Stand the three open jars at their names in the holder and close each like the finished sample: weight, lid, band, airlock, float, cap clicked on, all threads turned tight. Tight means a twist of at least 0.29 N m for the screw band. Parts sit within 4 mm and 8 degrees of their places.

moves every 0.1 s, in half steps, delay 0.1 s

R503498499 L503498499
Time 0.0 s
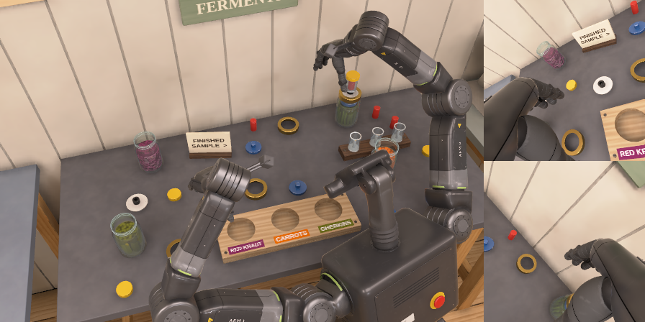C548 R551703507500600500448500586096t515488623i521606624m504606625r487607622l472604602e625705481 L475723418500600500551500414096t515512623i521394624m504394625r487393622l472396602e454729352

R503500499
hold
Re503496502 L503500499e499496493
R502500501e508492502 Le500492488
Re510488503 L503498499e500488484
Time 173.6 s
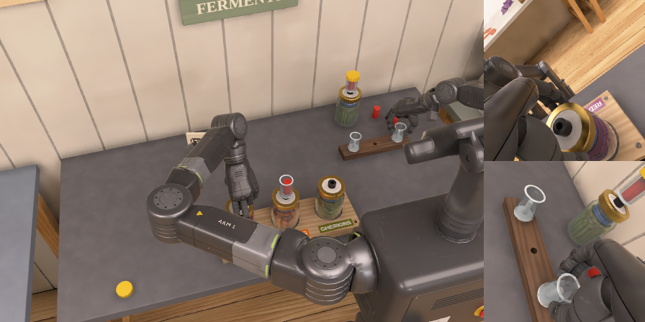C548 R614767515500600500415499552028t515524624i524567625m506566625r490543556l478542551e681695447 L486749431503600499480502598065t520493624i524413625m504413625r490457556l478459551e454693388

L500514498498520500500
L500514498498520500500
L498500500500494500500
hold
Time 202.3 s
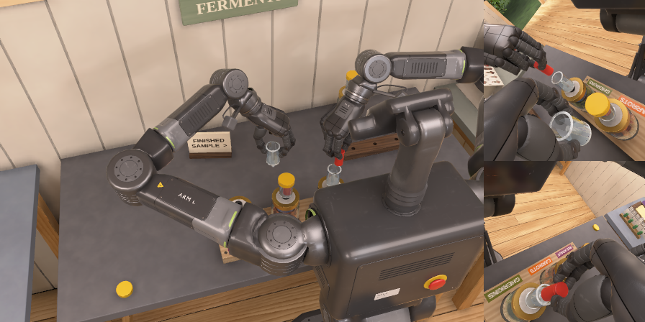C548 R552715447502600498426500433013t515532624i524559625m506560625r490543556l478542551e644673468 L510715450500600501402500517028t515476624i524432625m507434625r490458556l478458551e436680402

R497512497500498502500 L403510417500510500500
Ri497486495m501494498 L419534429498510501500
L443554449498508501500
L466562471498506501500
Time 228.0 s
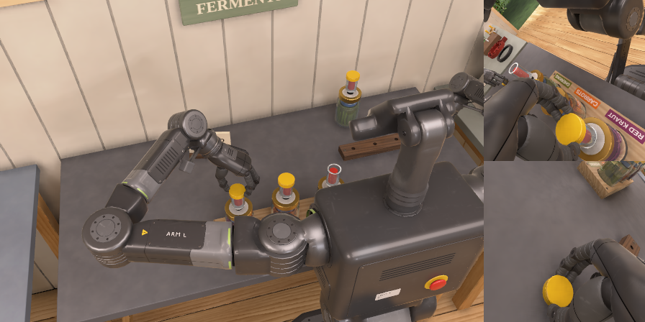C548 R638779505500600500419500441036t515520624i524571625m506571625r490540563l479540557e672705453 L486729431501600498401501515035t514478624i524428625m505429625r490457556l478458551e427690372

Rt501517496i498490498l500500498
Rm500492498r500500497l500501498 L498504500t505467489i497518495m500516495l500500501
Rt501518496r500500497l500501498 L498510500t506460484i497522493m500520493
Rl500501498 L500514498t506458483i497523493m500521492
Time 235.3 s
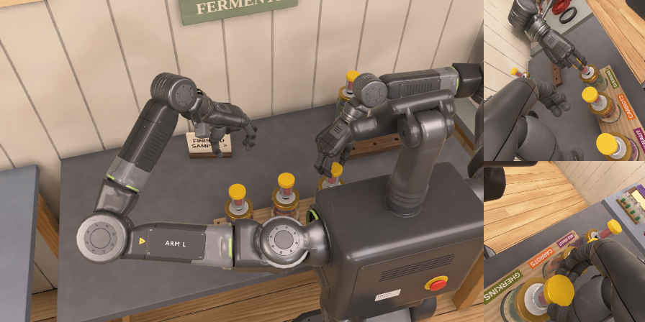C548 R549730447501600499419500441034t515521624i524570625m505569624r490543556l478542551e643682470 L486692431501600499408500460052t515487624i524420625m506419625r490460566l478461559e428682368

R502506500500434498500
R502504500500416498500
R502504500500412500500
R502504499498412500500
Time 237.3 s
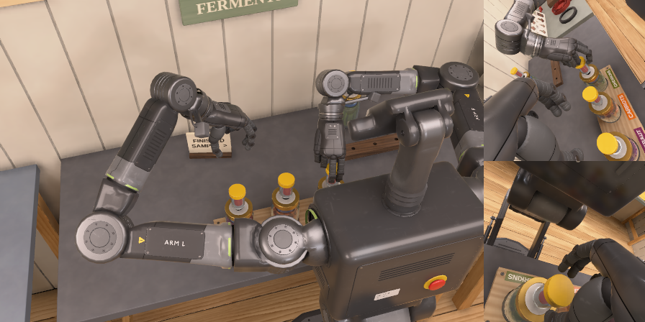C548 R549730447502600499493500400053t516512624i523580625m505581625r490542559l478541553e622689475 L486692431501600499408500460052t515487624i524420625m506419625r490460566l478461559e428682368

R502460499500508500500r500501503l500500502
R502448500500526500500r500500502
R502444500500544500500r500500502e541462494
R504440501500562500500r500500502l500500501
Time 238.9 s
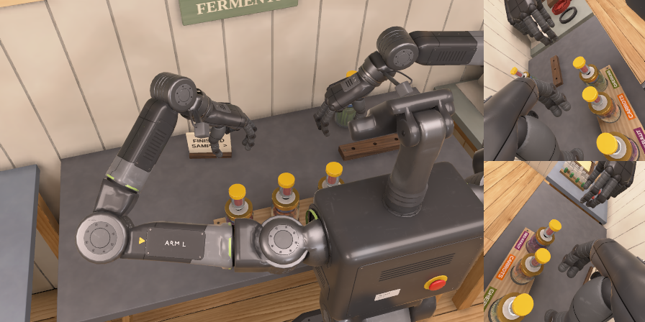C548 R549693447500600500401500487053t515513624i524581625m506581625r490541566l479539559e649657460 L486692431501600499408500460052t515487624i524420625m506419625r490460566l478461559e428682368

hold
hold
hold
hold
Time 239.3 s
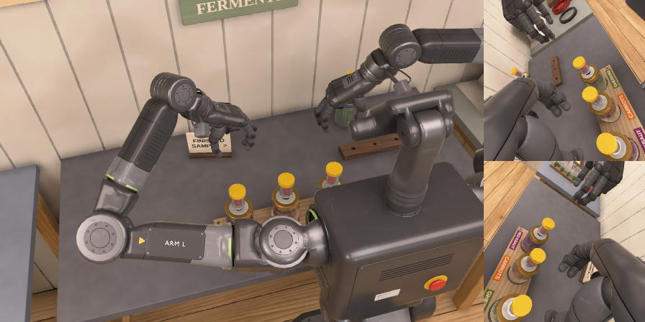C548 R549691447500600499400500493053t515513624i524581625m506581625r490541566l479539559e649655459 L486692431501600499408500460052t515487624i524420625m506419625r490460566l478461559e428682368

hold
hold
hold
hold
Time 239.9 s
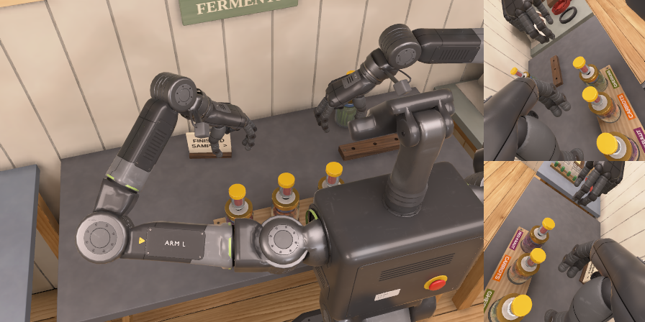C548 R549691447500600500400500492053t515513624i524581625m506581625r490541566l479539559e649655459 L486692431501600499408500460052t515487624i524420625m506419625r490460566l478461559e428682368

done
